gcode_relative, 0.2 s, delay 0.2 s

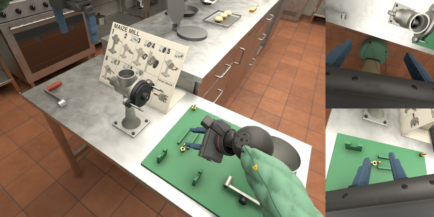R 665 -349 127, 25 74 -63, 87 11 48, 38. L 641 37 378, 0 0 -100, 0 -100 0, 110. Base. Camera 267 -444 620, 65 33 -69, 49 -87 4

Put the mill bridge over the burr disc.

T1 G91 G1 X-4.7 Y-25.9 Z-10.9 A-6.2 B3.2 C-3.7 S25.8
